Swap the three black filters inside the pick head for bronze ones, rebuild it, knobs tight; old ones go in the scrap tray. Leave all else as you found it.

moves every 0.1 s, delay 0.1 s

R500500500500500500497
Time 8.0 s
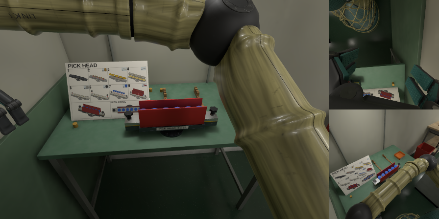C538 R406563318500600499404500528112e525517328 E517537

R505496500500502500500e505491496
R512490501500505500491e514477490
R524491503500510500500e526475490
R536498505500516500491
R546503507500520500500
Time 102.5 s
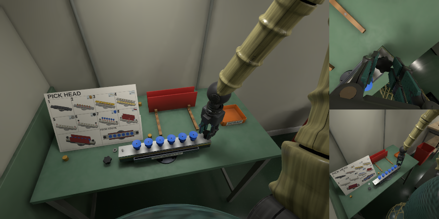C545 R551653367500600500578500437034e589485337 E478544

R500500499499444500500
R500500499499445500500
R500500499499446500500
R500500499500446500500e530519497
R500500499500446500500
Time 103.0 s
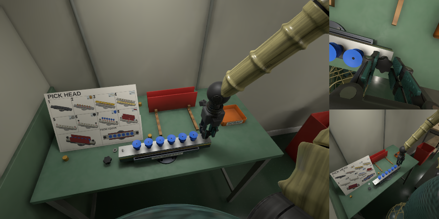C545 R550653367500600499593501537034e611497335 E478544

R500500499500447499500
R500500499500448500500
R500500499500449500500
R501500499500449499500
R501500499500449499500
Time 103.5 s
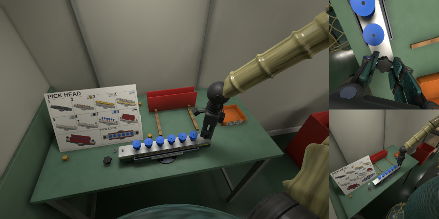C545 R550653367499600499519501598034e623505334 E478544

R501500499500449499500
R501500500500449499500
R501500500500449499500e513513498
R500500500500449499500
R501500500500449500500
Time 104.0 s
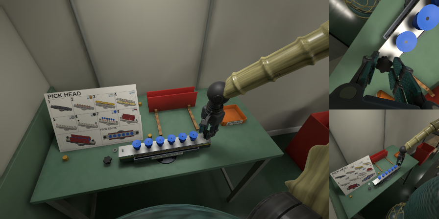C545 R550653367499600499429500571034e630512333 E478544

R500500500500450500500
R500500500500450499500
R500500500500449500500
R500500500500449500500
R500500500500449499500
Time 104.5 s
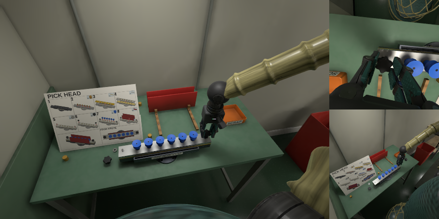C545 R550653367499600499402499481034e635517332 E478544

R500500500500457500500
R500500500500474500500
R500500500500488500517
hold
hold
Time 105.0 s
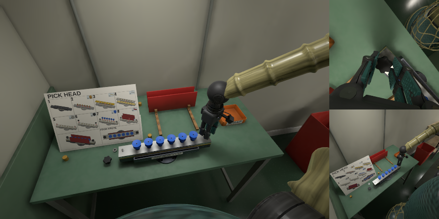C545 R550653367499600499426498432039e637519332 E478544

hold
R499499499501510499500
R499499499501530499500
R499499499500545500500
R500500500500551501500
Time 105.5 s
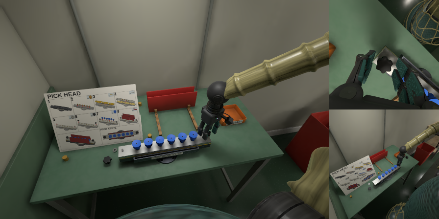C545 R550653367500600499409500458051e635517332 E478544

R500500500500551500500
R500500500500550500500
R499500500500551500500
R499499499500551500500
R500499499500550500500
